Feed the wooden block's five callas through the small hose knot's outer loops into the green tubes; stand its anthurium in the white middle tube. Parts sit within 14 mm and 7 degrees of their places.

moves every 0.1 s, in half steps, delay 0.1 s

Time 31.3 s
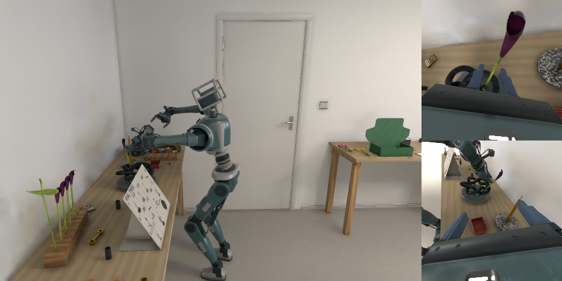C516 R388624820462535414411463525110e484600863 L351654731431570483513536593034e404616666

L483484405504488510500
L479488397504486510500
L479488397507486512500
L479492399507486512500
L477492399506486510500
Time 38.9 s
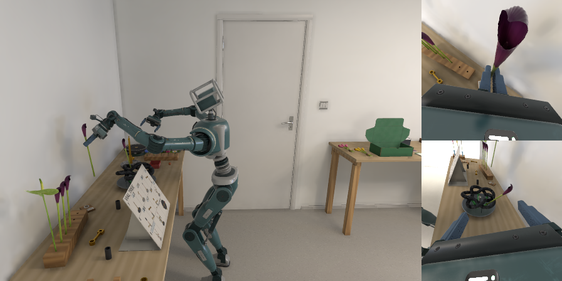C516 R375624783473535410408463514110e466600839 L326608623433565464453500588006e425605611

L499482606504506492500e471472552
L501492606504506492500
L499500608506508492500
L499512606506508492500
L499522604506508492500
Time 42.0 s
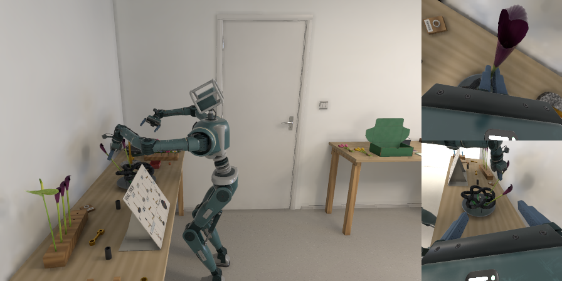C516 R375624783473535410408463514110e466600839 L332656689459590489469498595006e408619643

L514528505e503510490
L508516504e504500492
hold
hold
L500500500500500500528
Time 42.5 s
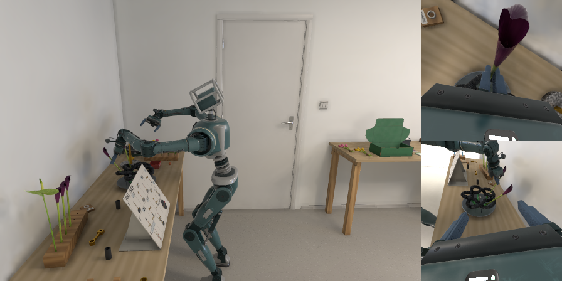C516 R375624783473535410408463514110e466600839 L335662690459590489469498595006e408621641

L500498500
hold
hold
hold
hold
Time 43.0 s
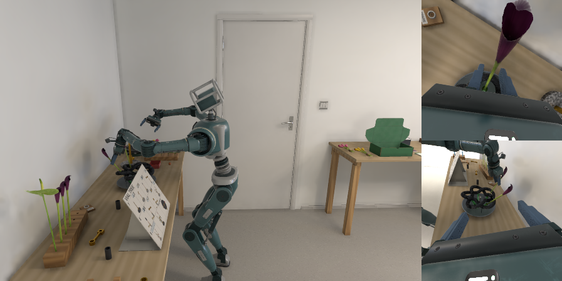C516 R375623783473535410408463514110e466600839 L335662690459590489469498595034e408621641

hold
L502498500
hold
L504492502
L506486502
L510478501
L512472501
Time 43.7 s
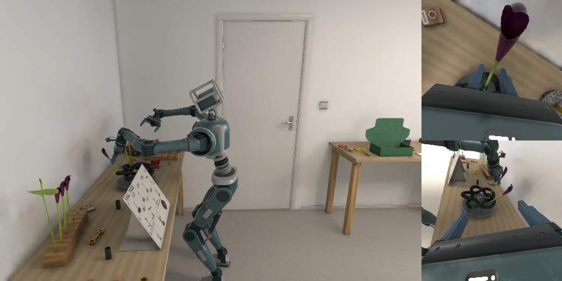C516 R375624783473535410408463514110e466600839 L336660690458590489469498595034e408620641

L516460493500500502500
L517450479498500506500
L505454446497498512500
L494464414493498518500
L485474399491498522500
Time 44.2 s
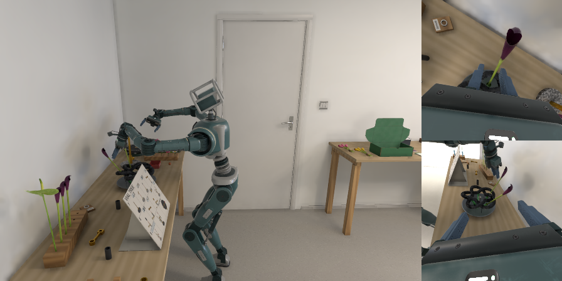C516 R376624784473535410408463514110e466600839 L339649684454588487469497595034e411616634

L481478397491498524500
L477478397491498526500
L473478397489498527500
L467478402489498527500
L463478408491500526500
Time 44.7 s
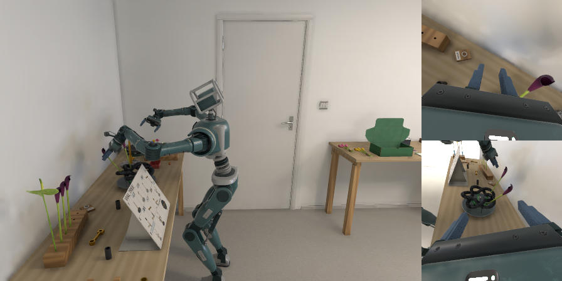C516 R376623783473535410408463514110e466600839 L333642656435573479468498595034e421617615

L466482428493500520500e524500469
L473486449495498514500e513496485
L485492475
L496498492
hold
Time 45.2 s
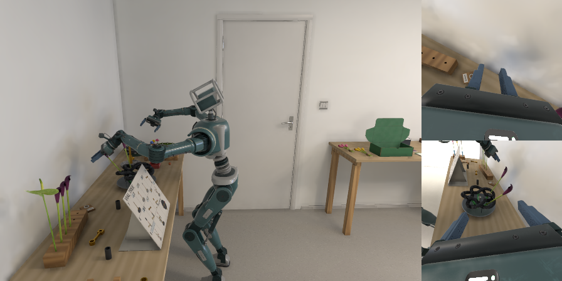C516 R375624783473535410408463514110e466600839 L325638639424560475467497594034e427617608

hold
hold
hold
L500500502
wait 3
B500501501
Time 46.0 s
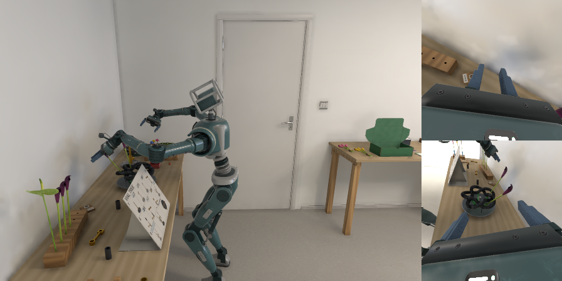C516 R375623783473535410408463514110e466600839 L325638639424560475467497594034e426617608

B500506505
B499512511
B499519516
B498524520
B498528524
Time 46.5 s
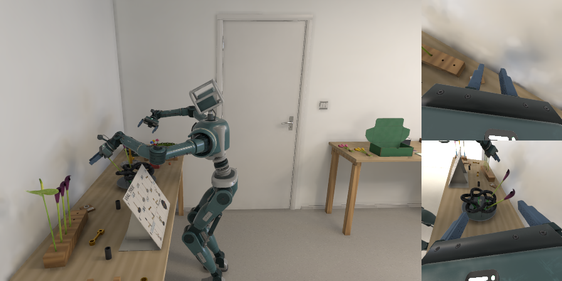C516 R372623772476535409408463510110e461600833 L327638626425560472463497593034e429617601

B497531527
B497533528
B497533529
B498533529
B498531527
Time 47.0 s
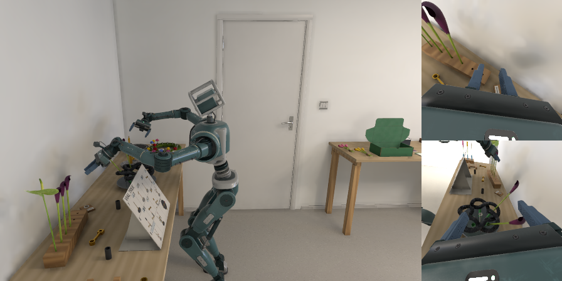C516 R366624740486535407407463500110e448600810 L337638590428560464454497589034e440617576

B498527524
L500500502 B498523520
B498519516
B499513511
B500506506
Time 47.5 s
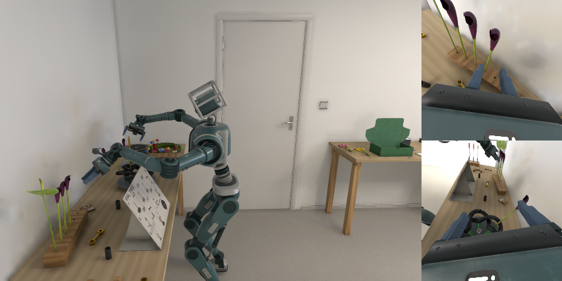C516 R363623715493535406408463493110e439600790 L346638563431560459447497585034e451617557

hold
hold
hold
hold
hold
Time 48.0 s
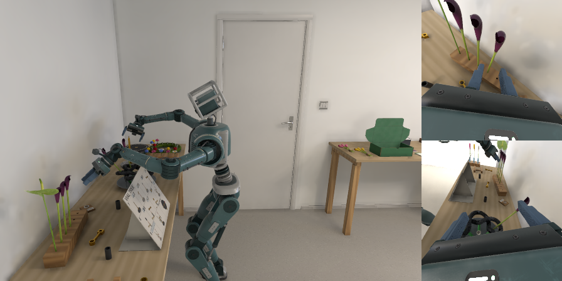C516 R363623714494535406408463492110e438600788 L347638562432560458446497584034e452617555

hold
L484516491500502500500
L463536478498504500489
L448552469498504500500
L442554467498504500500
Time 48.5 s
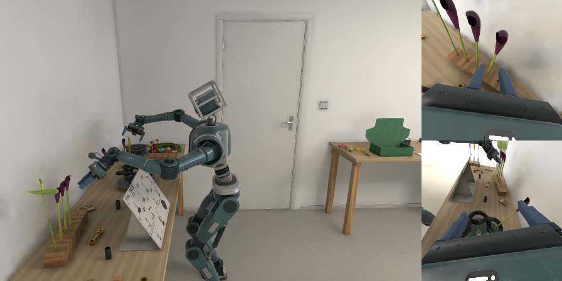C516 R363624713494535406408463492110e438600788 L341643558431560459448498585027e451619556

L446548471498504500500
L453540474
L463532480
L475522485
L488510493
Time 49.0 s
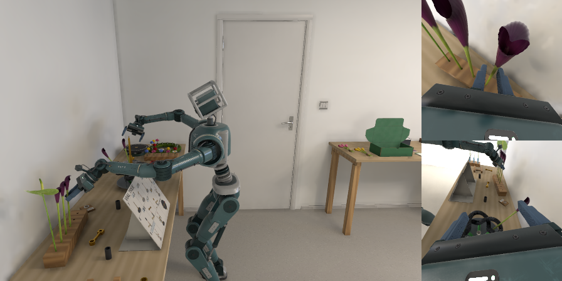C516 R363624713494535406408463492110e438600788 L328655551430559460450499586023e442623563

L496502496
hold
L500500500500500500484
hold
hold
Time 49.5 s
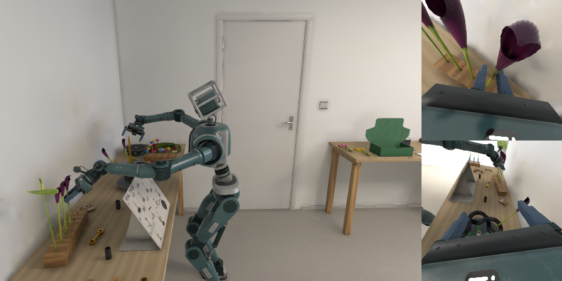C516 R363623713494535406408463492110e438600788 L327656551430559460449498586017e441624565

hold
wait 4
L502500498
hold
hold
L500500498
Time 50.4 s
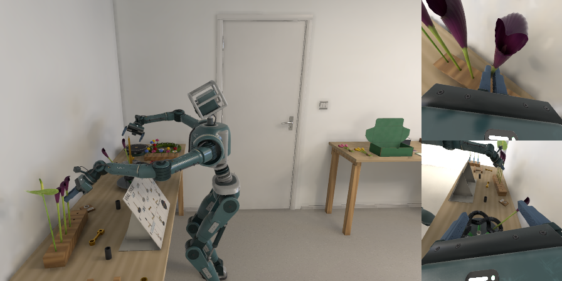C516 R363624713494535406408463492110e438600788 L327656551430559460450498586007e441624565

hold
L500496498
L502476500
L504454500
L506440502
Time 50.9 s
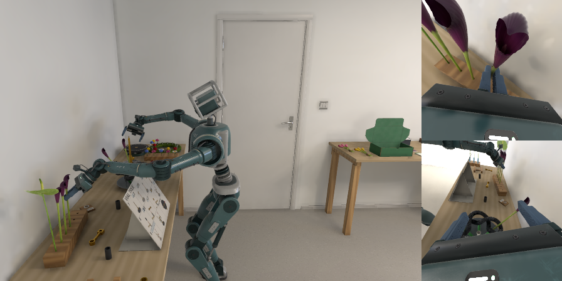C516 R363624713494535406408463492110e438600788 L327652551430559460450498586007e441623564

L506438510
L508444540498502498500
L512450572498506498500
L514456589496506498500
L517462593496506498500e496480506
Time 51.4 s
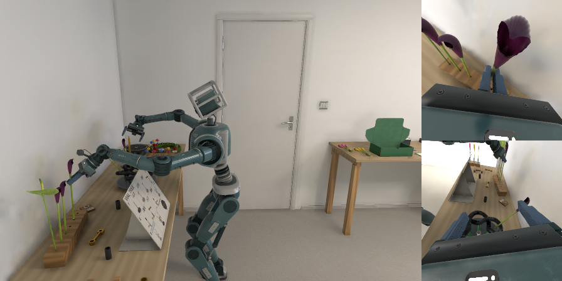C516 R363624713494535406408463492110e438600788 L330637561429559461452500588006e441617564

L517466595496508498500e491478510
L517468595496508498500e487480515
L517468595496508498500
L519468597496508496500
L519470597496510496500
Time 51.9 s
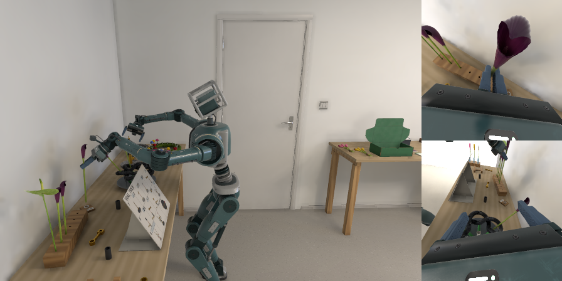C516 R363623713494535406408463492110e438600788 L336627588427559464458505591006e438612567

L521468595494510496500
L523468593494512496500
L522470589494512496500
L520472571494512496500
L516478549496510496500
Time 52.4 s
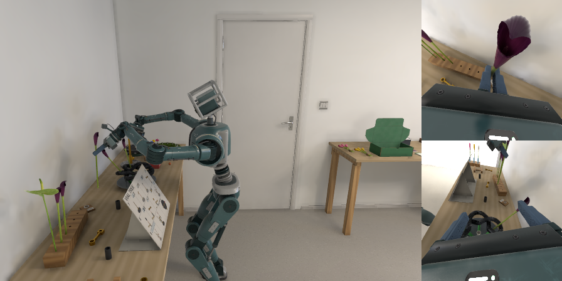C516 R363624713494535406408463492110e438600788 L342619613426559468469511594006e432607576

L509488524498506496500
L502498506
hold
hold
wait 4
L498500502 B498499497
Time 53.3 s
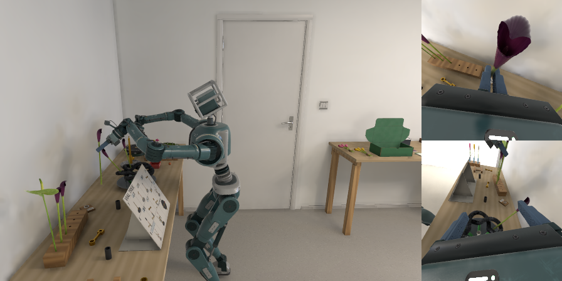C516 R363624713494535406408463492110e438600788 L344616618426560470473514595006e431605579

B493496487
L502500502 B486492474
B479488460
B472484449
B467482440
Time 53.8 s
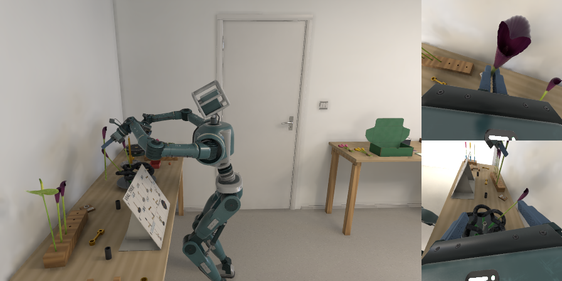C516 R374624731485535407407463501110e452600796 L346617638423560477482514597006e429605588

B463481433
B461480429
B460480428
B461480428
B464481433
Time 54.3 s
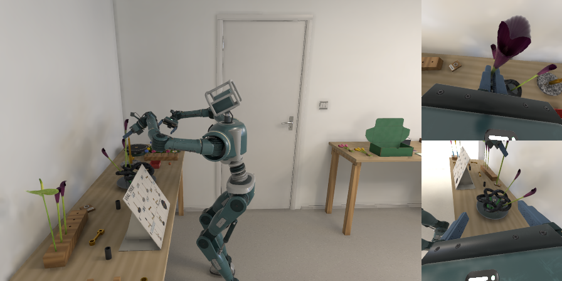C516 R414624775461535415411463526110e505600816 L363617692420560498508514599006e429605621

B467483440
B472485448
B478488458
B485491471
B492495486
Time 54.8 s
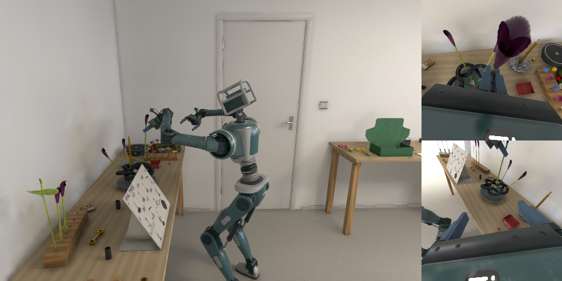C516 R452623800444534424418462543110e553600822 L385616729421560514528514595006e436605648

hold
hold
hold
hold
hold
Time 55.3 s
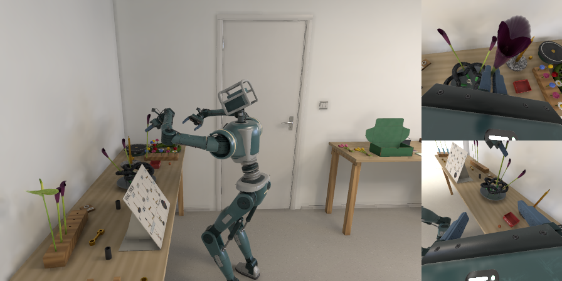C516 R454624801444535425418463544110e558600822 L386617731422560515529514595006e437605651

hold
hold
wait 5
L509512516494502504500
L518526531486504509500
L520540535481504511500
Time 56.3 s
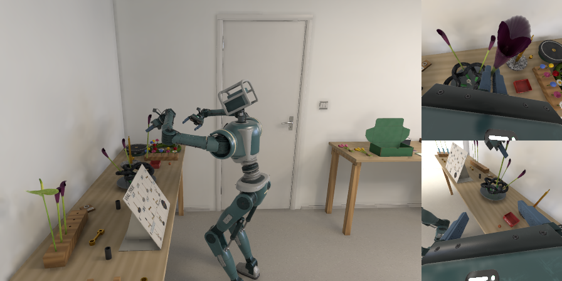C516 R454623801444535425418463544110e558600822 L388619733420559515530517594006e437605652

L515548529481502513500
L509558518481502513500
L504564508481502513500
L502562504483502511500
L502556502484502509500
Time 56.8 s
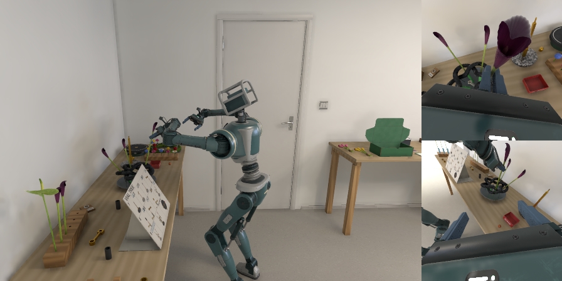C516 R454624801444535425418463544110e558600822 L391634739414551506529538588006e438610660

L502548502486502507500
L500540502488502505500
L498532498
L496524494498500502500
L496520490498500502500
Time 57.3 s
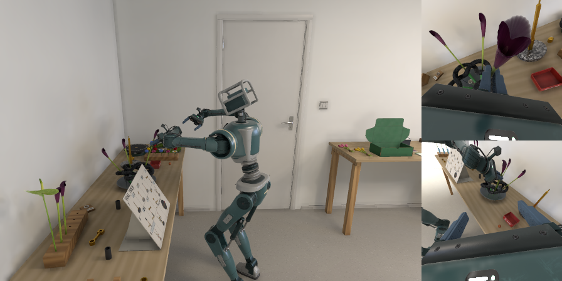C516 R454624801444535425418463544110e558600822 L391645739412547503528548583006e438615662

L494522490
L491526488
L489532485
L489538481
L487540479
